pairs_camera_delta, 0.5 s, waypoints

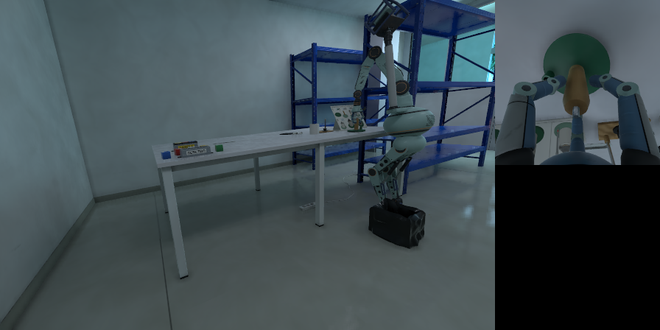R 1043 -413 1976, 7 97 21, -97 3 23, 42, tips 0 -29 146, 25 14 146, -25 14 147. Base. Camera 947, -7 -97 -22

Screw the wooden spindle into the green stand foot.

position x=+0 y=+0 z=+0 rotation rx=-4.8 ry=-61.2 rz=-13.5 thumb thumb_x=+0 thumb_y=+1 thumb_z=+0 index index_x=+0 index_y=+0 index_z=+0 middle middle_x=+0 middle_y=+0 middle_z=+0 | base forward=+0 left=+0 turn_left=+0.0
